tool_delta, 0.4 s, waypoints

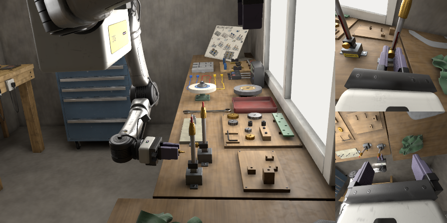R 178 67 770, 0 100 0, -10 0 -99, 94. L -8 459 939, 98 4 -19, -19 -2 -98, 16. Camera 555, -2 33 94, 100 7 0

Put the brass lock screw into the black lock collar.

R500499500500500500500 L463515502511505502492
